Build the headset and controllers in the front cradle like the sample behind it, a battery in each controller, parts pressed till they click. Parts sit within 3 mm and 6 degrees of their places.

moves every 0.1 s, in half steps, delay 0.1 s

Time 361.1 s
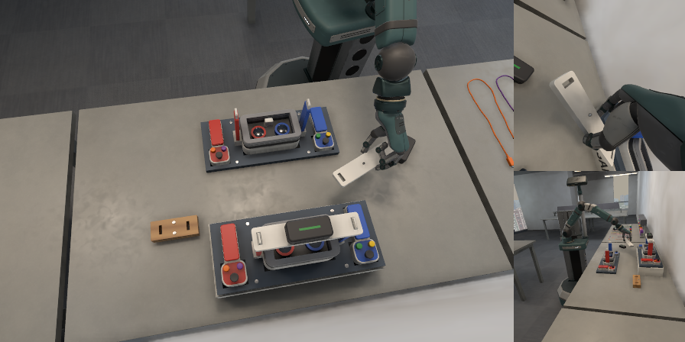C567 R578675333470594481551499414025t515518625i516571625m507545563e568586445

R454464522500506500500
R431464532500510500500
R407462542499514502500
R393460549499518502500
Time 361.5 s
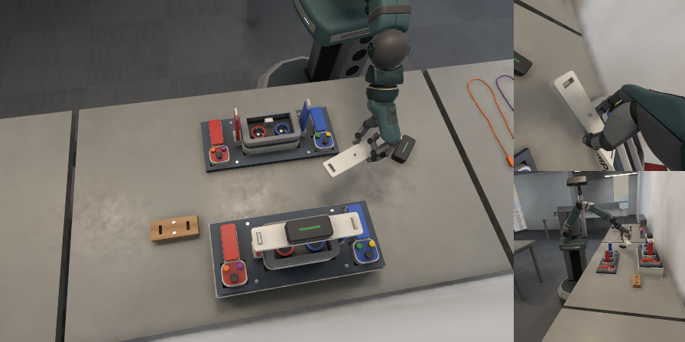C567 R565668340468593483545499411025t515518625i516571625m507545563e563581453

R386460553501520503500
R381462553501520503500
R379466554501522503500
R379470554501522503500
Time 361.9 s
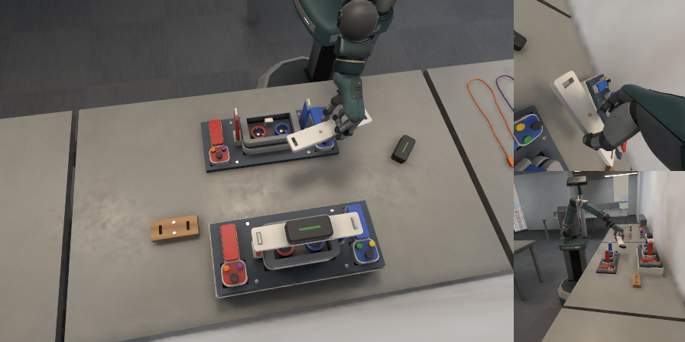C567 R544661350465593487533499406025t515518625i516571625m507545563e558575464

R386478551501520503500
R395486546501520503500
R415496539501516503500
R437504528501512503500
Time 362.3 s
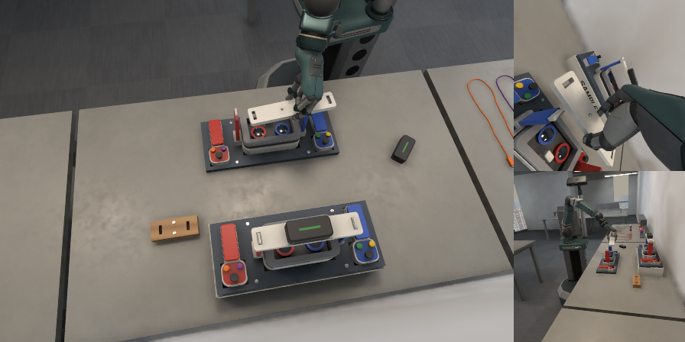C567 R522657360463593493519500402025t515518625i516571625m507545563e554573470

R464506513
R485504505
hold
hold
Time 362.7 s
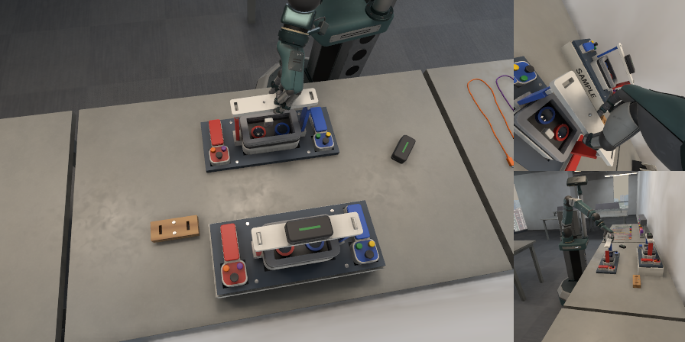C567 R516658363462592494516500401025t515518625i516571625m507545563e553573471

hold
hold
R500504500
R500508500
R500510500
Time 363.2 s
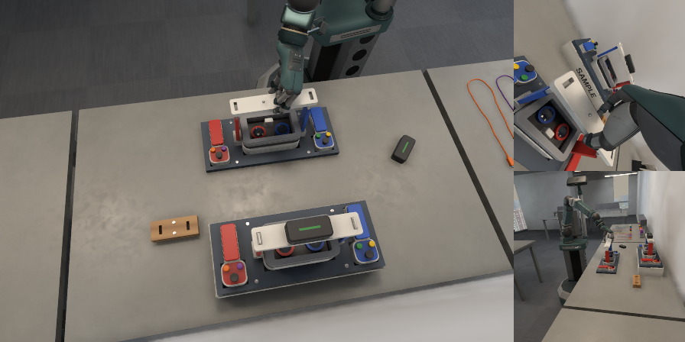C567 R516658363462592494516500401025t515518625i516571625m507545563e553573470

R500508500
R500506500
R500506500
R500514500
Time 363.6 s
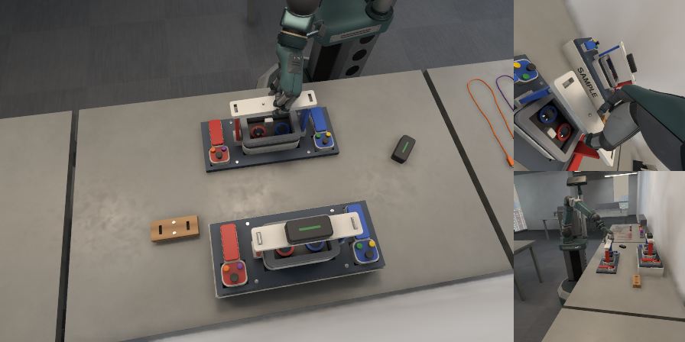C567 R516660363462592494516500401025t515518625i516571625m507545563e553573470

R499518502
R501512503
R502504501
hold
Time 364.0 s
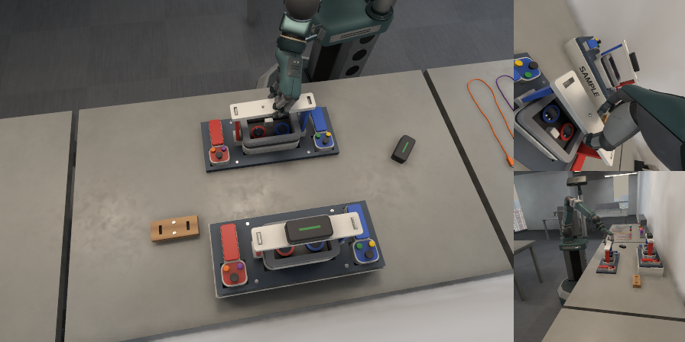C567 R516663363462592494516500401025t515518625i516571625m507545563e553574469

hold
R500504500
R500508500t500520496i502481495
R500512500t500521496i502480495
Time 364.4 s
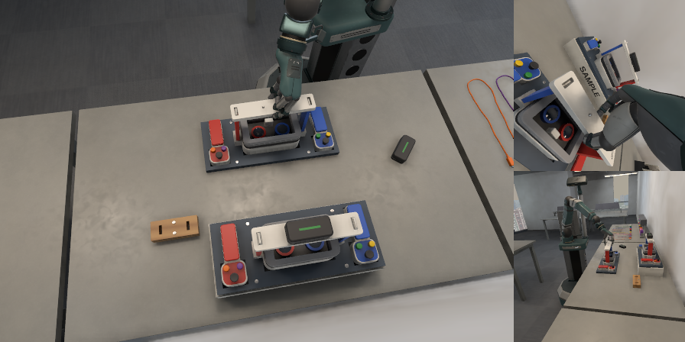C567 R516664363462592494516500401025t515518625i516571625m507545563e553574468

R499514502
R499512502t501521496
R500508500
R500504500
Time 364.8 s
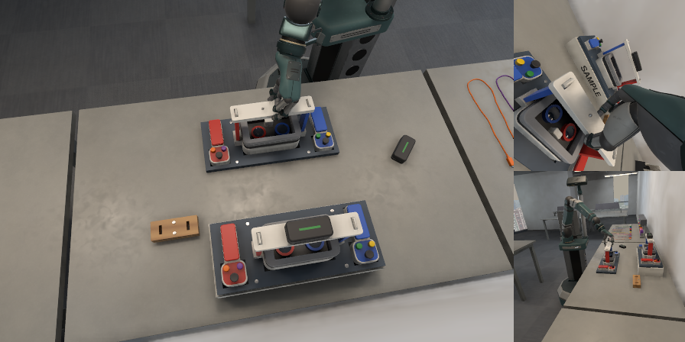C567 R516666363462592494516500401025t514518625i515571625m507545563e552574468

R500500500
hold
R500500500
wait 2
Rt501511498i501490498
R500498500t499500500i500499500
Rt500498500i500502500
R498496499t500496500i500504500
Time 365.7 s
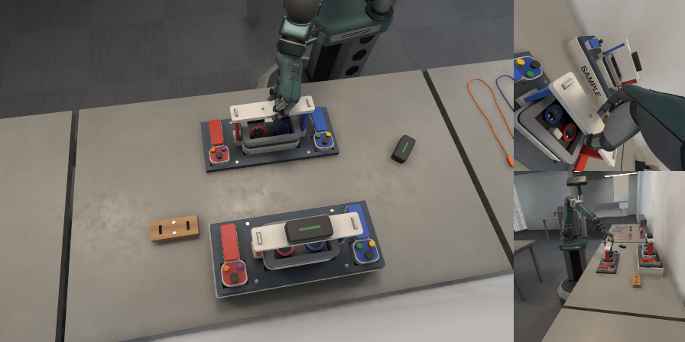C567 R516665363462592494516500401028t514516625i515573625m507545563e553574468

R498478499t500491500i500512500m500499503
R504460500502498501500t501486500i501516500m500499506
R534450501501492503500t501492500i501512500
R568452498498484504500i500505500m500500506
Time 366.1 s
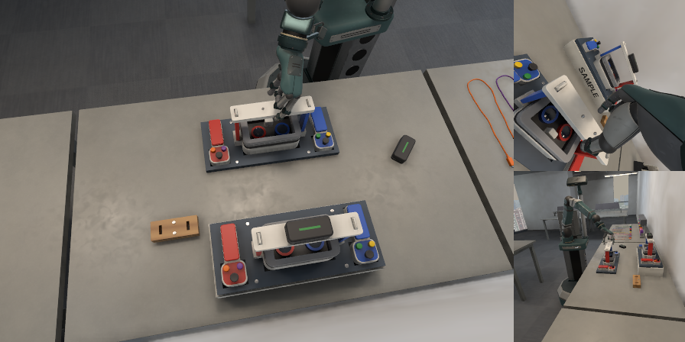C567 R519658362462592494518501402046t515505625i515587626m507544568e554573471

R601476496498476506500m500500505
R624500492498470506500t500501500m500500504
R633520492498468506500m500500503
R635530492496466505500
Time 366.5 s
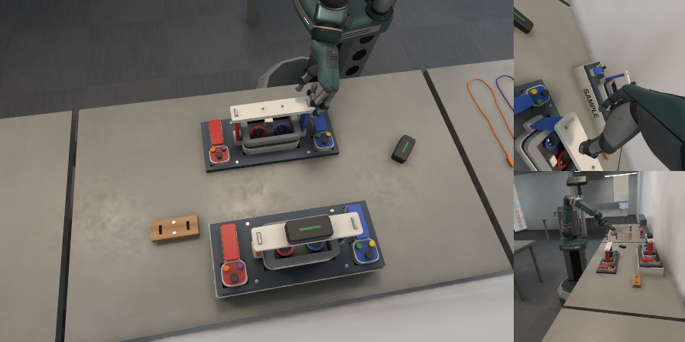C567 R542657361460590484538500407045t515505625i515588626m507544573e559571474

R637540493496468505500
R637544493497468503500
R634548494497468503500
R632552494496468505500
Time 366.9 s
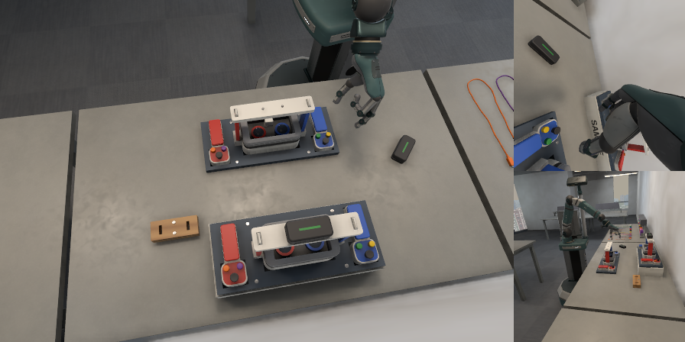C567 R569665359462588472558500419045t515506625i515588626m507544574e564572471

R630558493494468504500
R628560494495470502500
R625566495495472502500
R623570496495474502500
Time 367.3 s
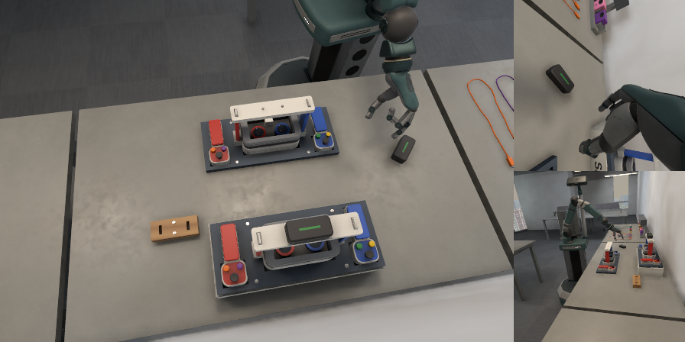C567 R594677357466586462574499433045t515506625i515588626m507544574e571577461

R609574497495476502500
R594570497495480502500
R570562498497486501500
R546552499498492499500
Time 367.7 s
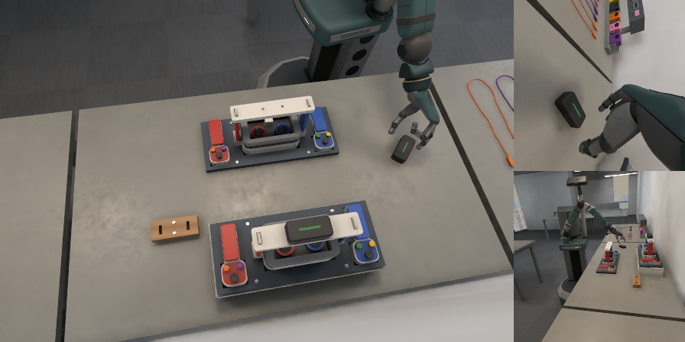C567 R613692355470584455583499445045t515506625i515588626m507544574e580584451

R523530501498496499500
hold
hold
hold
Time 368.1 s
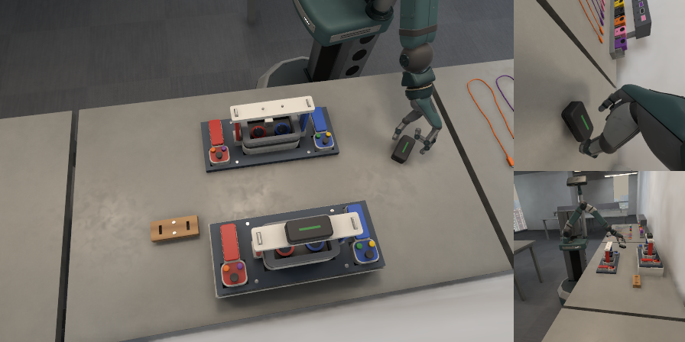C567 R616695355472584454584499446045t515506625i515588626m507544574e582586449

R501516503t500503500i500496500
R501530503
R500534500t500503500
R500528500t500503500i500496500
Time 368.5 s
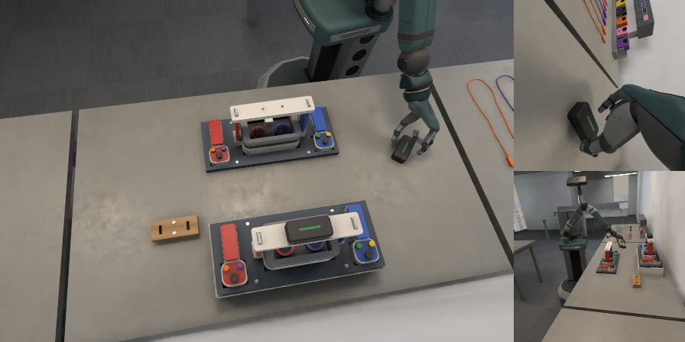C567 R616701356472584454584499446040t515508625i515584626m507544574e583588447

R499516502t500503500i500496500
Ri500496500
Rt500503500i500496500
R500500500t500503500i500495500
Rt500503500i500495500
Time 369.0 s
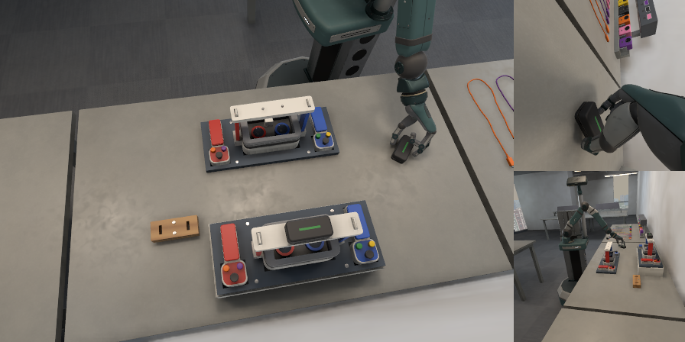C567 R616702356472584454584499446034t515512625i515578626m507544574e583589445

Rt500504500i500494500
Rt500504500i500494500
Rt500504500i500494500
Rt500504500i500493500
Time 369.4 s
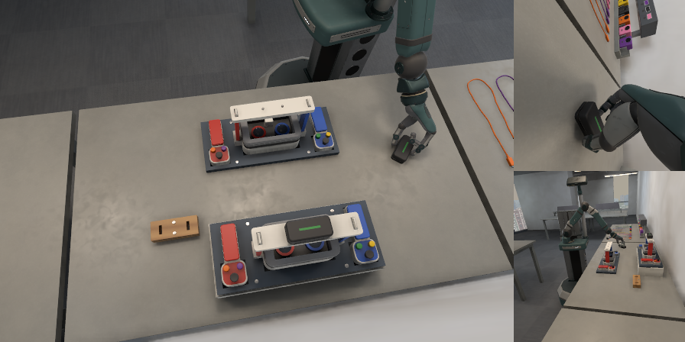C567 R616703356472584454584499446027t515516625i515572626m507544574e583589445

Rt500505500i500499500
Rt500501499i500497499
Rt501505499i501493498m500500499
Rt501508499i502489498m500500497
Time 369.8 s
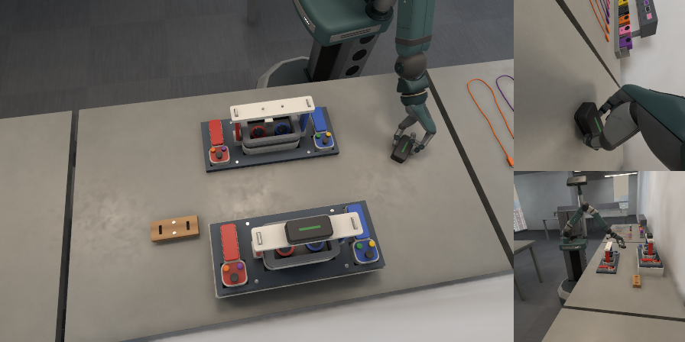C567 R616703356472584454584499446024t515518624i515569625m507544574e583589445

Rt501512498i502488497
Rm500500497
Rm500500497
R500500500501502498500t500510499i500491498m500500497
R500498500505504498500t500508499i500493499m500500497
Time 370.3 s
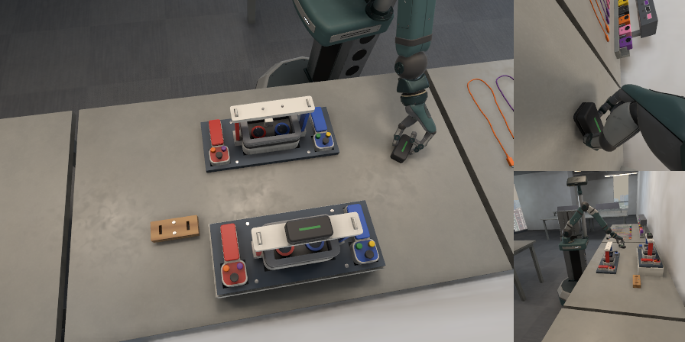C567 R616703356472584454584499446023t515518624i516568625m507544570e583589445

R501498498509508495500t500506499i500494499m500500497
R499498497512514492500t501505499i501495499m500500497
R499498497513516488500t501504500
R500498496513518488500i501496499m500500501
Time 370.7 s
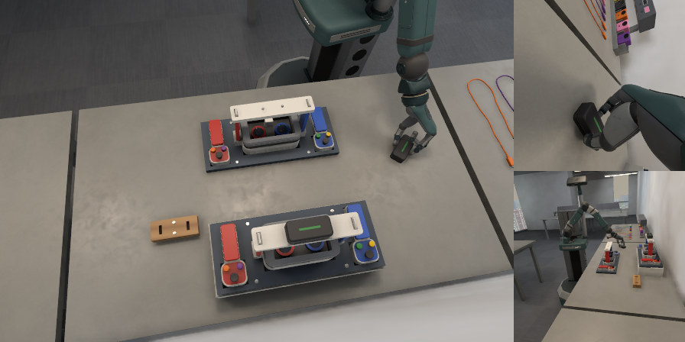C567 R616702355473589463579498439024t515517624i515569625m507544566e583589445

R498498495513518488500t500504500
R497498497513518488500i500497500m500500503
R498498499510514491500t500503500
R500498500507508494500m500500502
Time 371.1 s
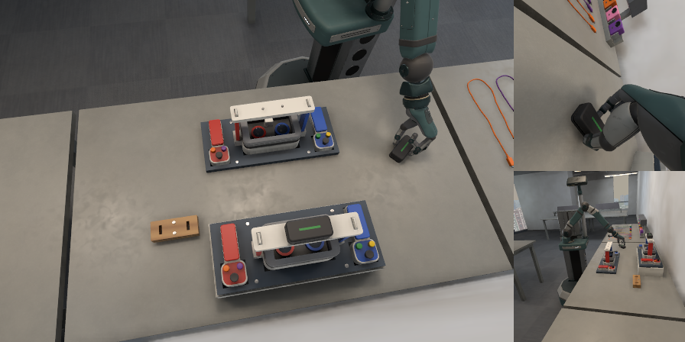C567 R616702355477594474571498430024t515517625i515569626m507544568e583590445

hold
Ri500497499m499500502
hold
R498498499t501506499i500496499
R496484500500500500500t501510498i501491498
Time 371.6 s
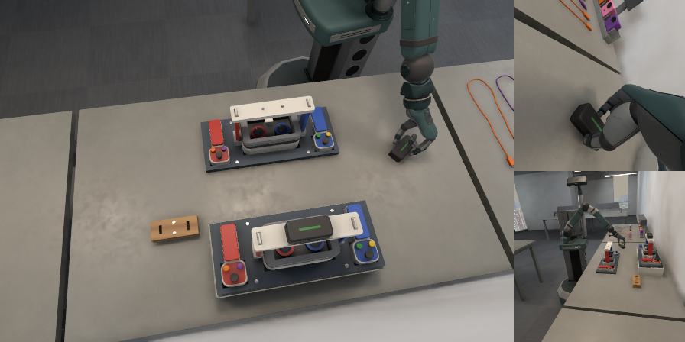C567 R616702355477594476570499428024t515517625i515569625m506544571e583590444

R493466501t501516497i502485496m500500497
R481444503498502499500t501517497i502483496
R467428502498506499500
R446416504500508500500t501517497m500500497
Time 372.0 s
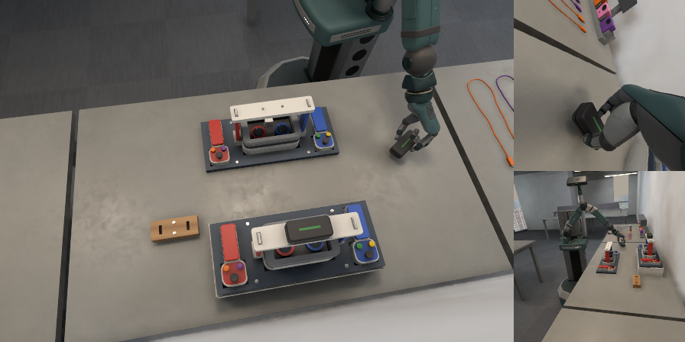C567 R612692355477594476568498427022t515519624i515568626m506544568e579584450

R429412505499510502500
R412412505499514502500m500500497
R401420505499516502500
R394430506499518502500i503483495m500501498
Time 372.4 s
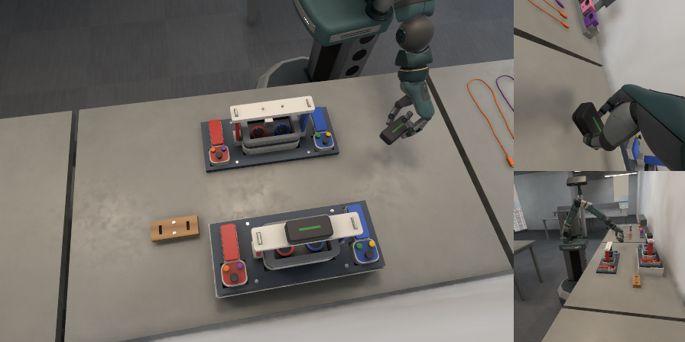C567 R595674357474594478561498421022t515519624i515568626m506544565e571576462

R387434506499518502500
R383440506499520502500
R381448505499520502500
R379454507498522504500
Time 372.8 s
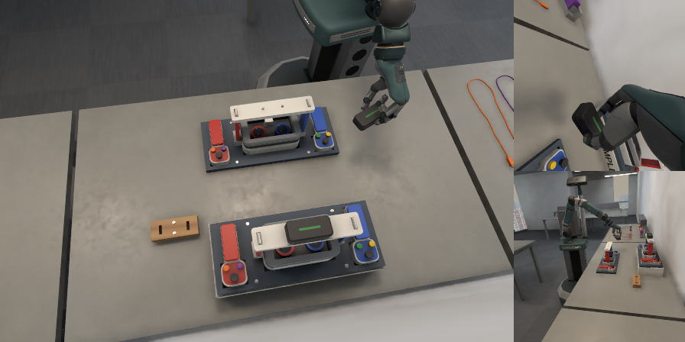C567 R569660359469593481547498412023t515519624i515568626m506545563e564572471

R374456507500522504500
R372462506500522504500
R372470506498522504500
R370478507498524504500
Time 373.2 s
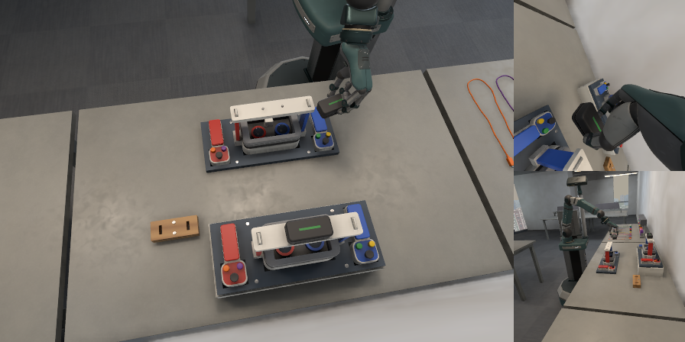C567 R547654360465593486535498406023t515519624i515568626m506545563e560571475

R370484507498524504500
R379496507500522504500
R394510506501518503500
R420522506501512503500
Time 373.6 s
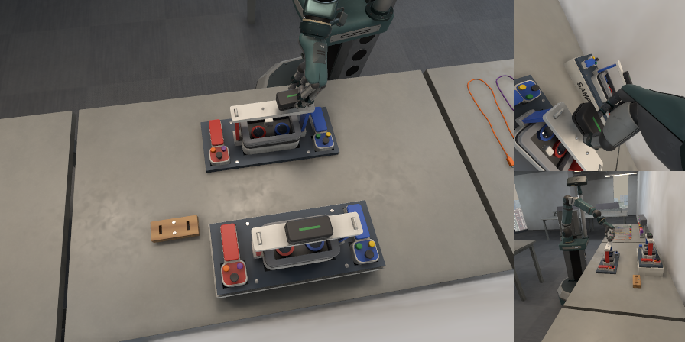C567 R521653362462592492519499402023t515519624i515568626m506545563e556572474

R446528504499508502500
R472520504
R488508502
R497500501499500502500
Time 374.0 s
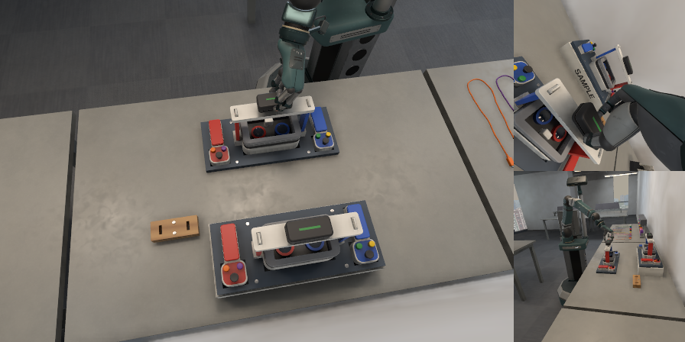C567 R516657362461592492516499401023t515519624i515568626m506545563e554572472

hold
hold
R497502501499500502500
R497506501499498502500
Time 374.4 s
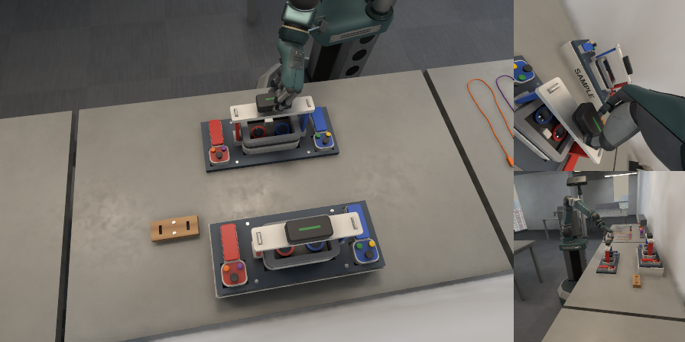C567 R516657362460591492517498401023t515519624i515568626m506545563e554572472

R500508500499498502500
R500508500
R500506500
R500506500
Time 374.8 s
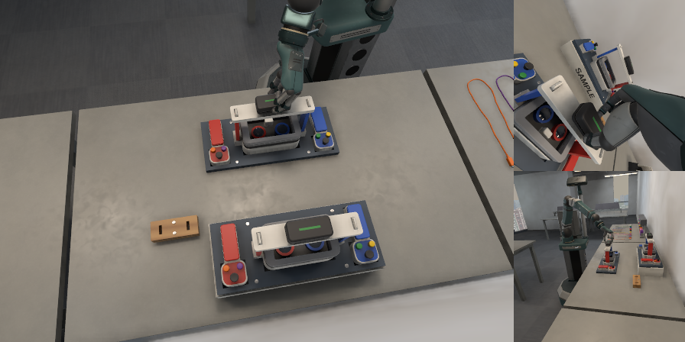C567 R516659362460591491517498402023t515519624i515568626m506545563e554573471

R502508501
R502510501
hold
hold
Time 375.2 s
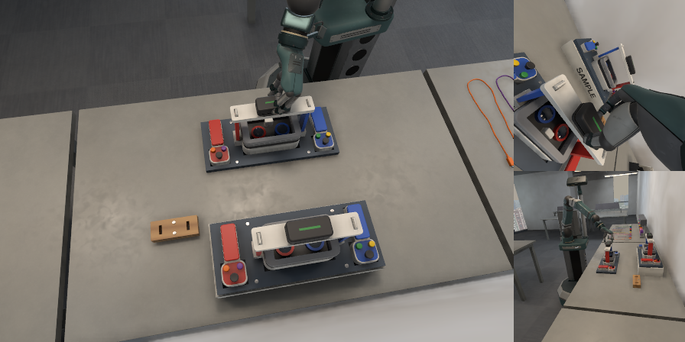C567 R516660362460591491517498402023t515518624i515568626m506545563e553573470

hold
Rt500509499i501492498
Rt499500500i500499500
Rt500498500i500502500
R500498500t500496500i500504500
R499494502t500493500i500510500m500499503
R499488502i500510500m500499506
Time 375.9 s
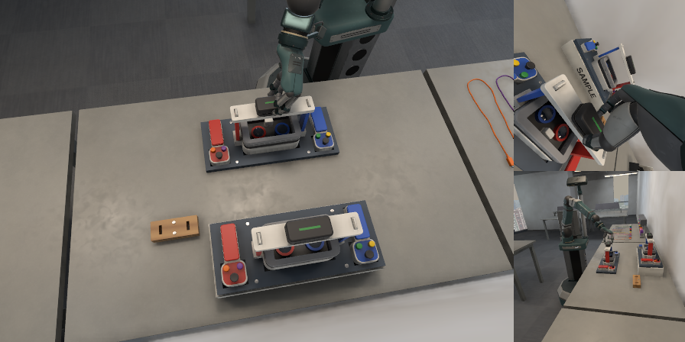C567 R516660362460591491517498402029t515514625i515573626m506544564e553573471

R500482500t500500499i500506500m500499507
R500480500t500503500m500500506
R500486500t500504500i500499500m500500505
hold
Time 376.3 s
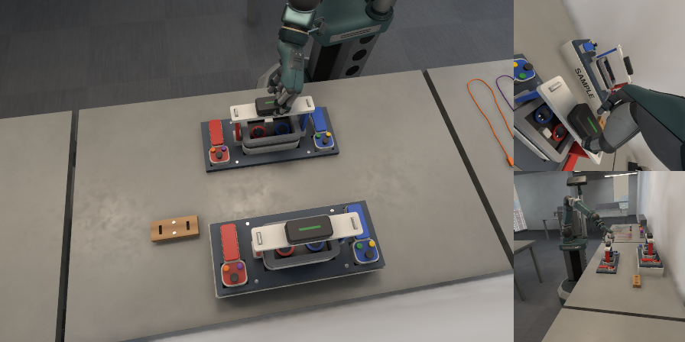C567 R516656362460591491517498402032t515514624i515579626m506543572e554572472

Rm500500502
hold
R500498504
R497494523508502497500
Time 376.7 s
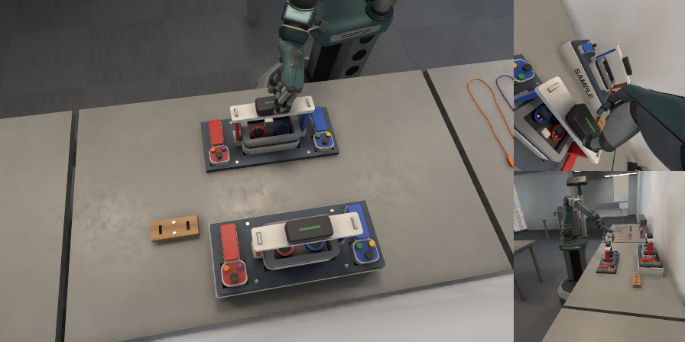C567 R516656363460591491517498402031t515515624i515578626m506543574e554572472

R492492540516506493500
R493494538516506493500
R495498528512504496500
R497504514
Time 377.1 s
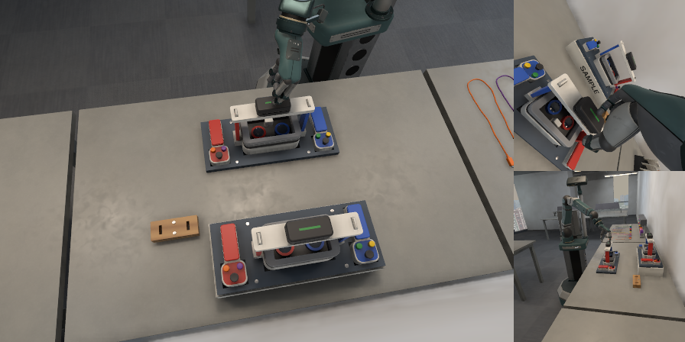C567 R515655370463593501514507401031t515515624i515578626m506543574e554571475

R498512506503500499500
R500526504
R501542507
R500552511
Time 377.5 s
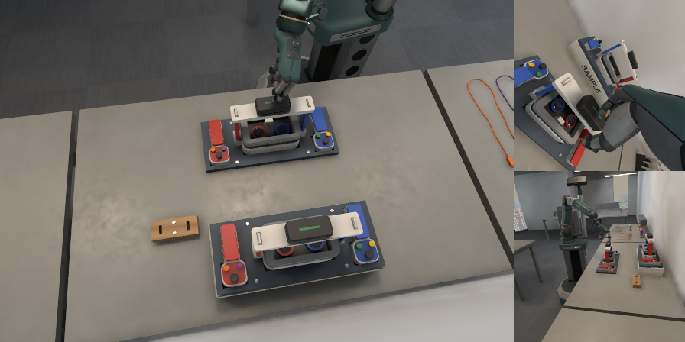C567 R516656371463593500514505401031t515515624i513578625m506543574e554571475

R498554510i502500500
R496538505i503500501
R496520500
R494504498i504499502
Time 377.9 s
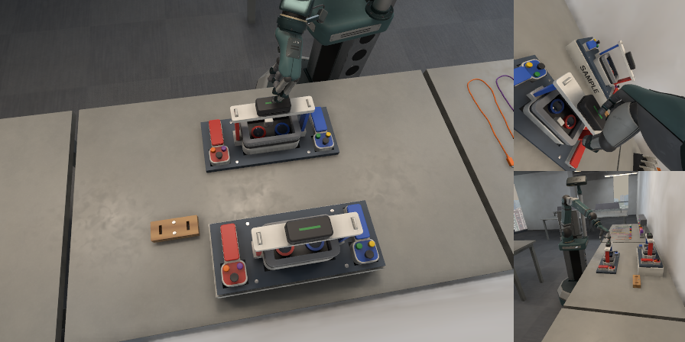C567 R516656371463593499514504401031t515515624i513578625m506543574e555571476

R494492493509498499500i504499501
R501498472497496503500
R506508453484494507500i501500500
R505516461486494507500i499501500
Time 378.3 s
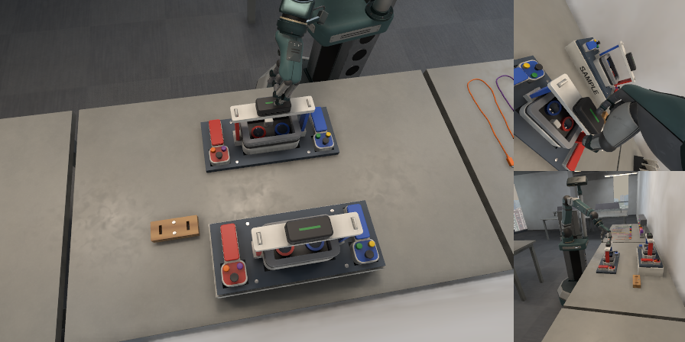C567 R516656365461592495516501401030t515515624i517577626m506543574e554572473

R500520483i498502500
R499516497
R500512500i499500500
R502508501
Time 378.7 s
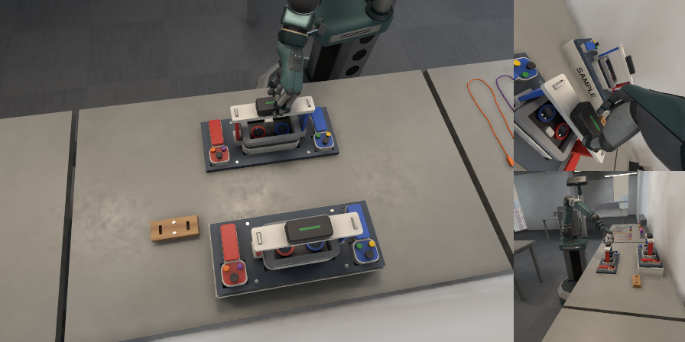C567 R516660363460591492517499402031t515515625i515578626m506543574e553573471

hold
hold
hold
R500502500t500505500i500495500
hold
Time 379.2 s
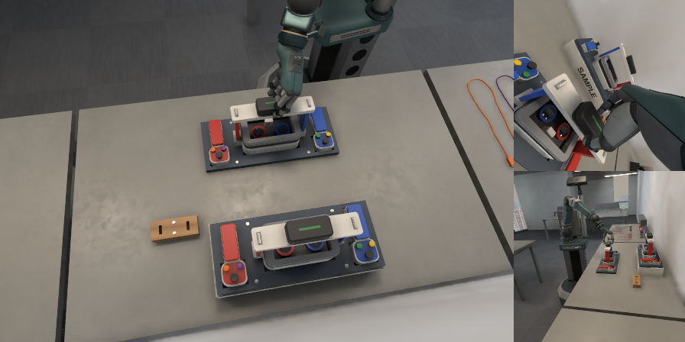C567 R516660363460591492517499402029t515516625i515577626m506543574e553573471

Rt500505500i500494500
Rt500505500i500494500
Ri500494500
Rt500501499i500497499
R500496500t501505499i501494499m500500499
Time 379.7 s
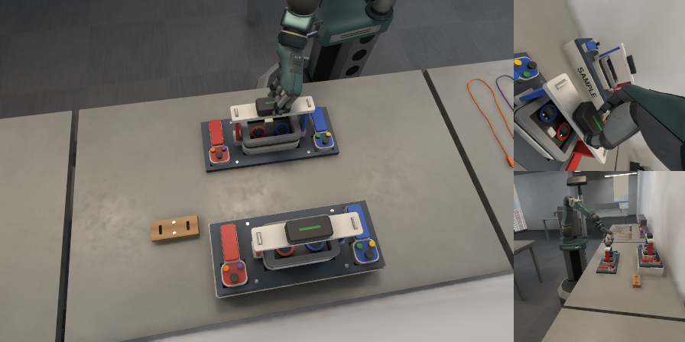C567 R516660363460591492517499402022t515520625i515572626m506543574e553573471

R500494500t501509498i501490498m500500497
Rt500511498i501490498
Rt500512498i501489498m500500497
Rm500500497
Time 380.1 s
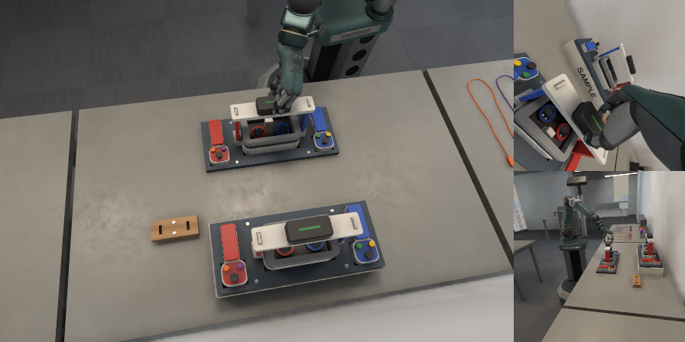C567 R516660363460591492517499402021t515521624i515571626m506543571e553573471

Rm500500497
Rt500508498i501492498
R500502500t500503500i500497500m500500501
R500506500t500499500i500501500m500500502
Rt500497500i500503500
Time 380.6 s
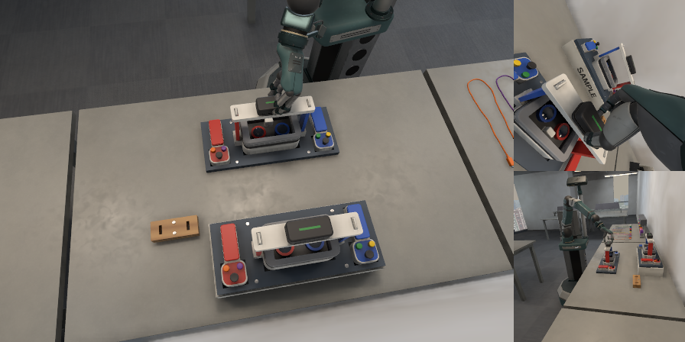C567 R516660363460591492517499402023t515520624i515572626m506543569e553573471

R501498503t500495500i500505500
R501480503t500494500i500507500m500500502
R500462504t500497500i500505500m500500503
R507454520m500500503
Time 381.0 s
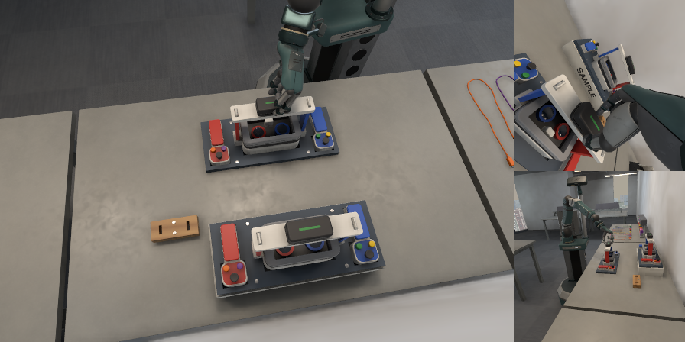C567 R516657363460591492517499402031t515514624i515578626m506543572e554572472

R515454543t500501500m500500502
R523454566i500499500
R528454580m500500501
R526460580500500500500
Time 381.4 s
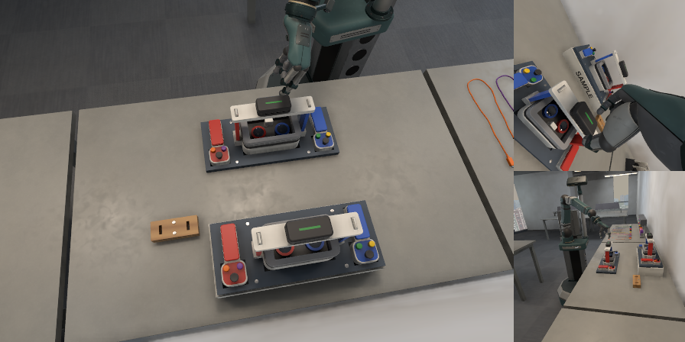C567 R521647376460591491518498402030t515515624i515578626m506543574e559569487

R523468572
R518480557
R513490542
R508496523
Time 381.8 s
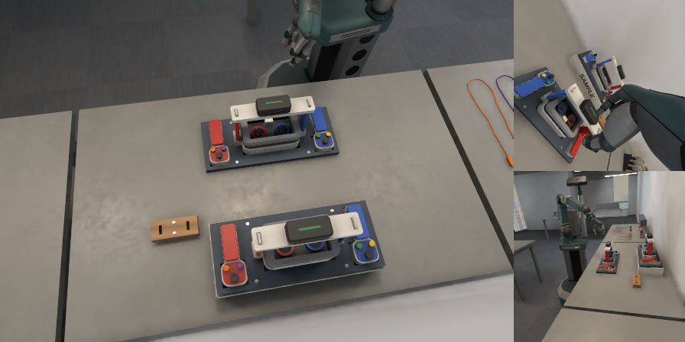C567 R525642388460591491518498402030t515515624i515578626m506543574e563568501

hold
hold
hold
hold
